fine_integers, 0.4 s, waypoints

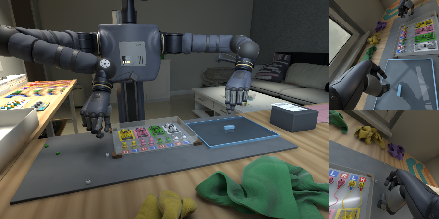R 508 -164 59, 0 0 -100, 93 -38 0, 12, tips 17 28 107, 18 66 108, 7 44 74, -10 40 66, -22 39 59. L 528 277 105, 0 0 -100, -64 77 0, 7, tips 15 -31 125, 16 -63 126, 6 -43 74, -10 -40 66, -21 -39 59. Base. Camera 1110 -147 324, -91 28 -30, 29 96 -2
50817,-16360,5897,26064,17478,31,1182,1732,2781,10684,1767,6570,10761,659,4355,7443,-1007,3983,6556,-2166,3914,5919,52840,27680,10503,10703,-29481,48,704,1505,-3115,12457,1567,-6312,12558,618,-4326,7403,-980,-4042,6600,-2140,-3896,5929,0,0,0

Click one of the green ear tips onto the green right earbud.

49050,-27974,5731,23076,21275,21,1171,1727,2763,10681,1767,6495,10753,659,4360,7461,-1009,3987,6556,-2141,3913,5932,52828,27690,10460,10702,-29483,45,703,1442,-3064,12460,1561,-6233,12557,660,-4276,7333,-982,-4046,6616,-2082,-3897,5859,-6,0,3
